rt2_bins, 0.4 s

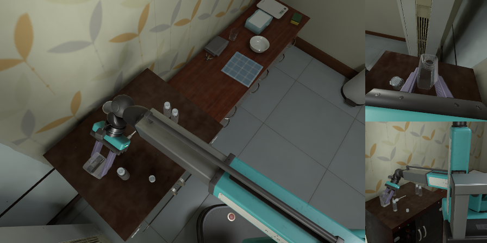R 410 670 82, -55 44 -71, 64 77 -1, 46. Camera 215 426 896, 41 -9 -91, -8 -100 6

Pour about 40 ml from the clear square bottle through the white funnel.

0 146 132 134 118 138 77 174
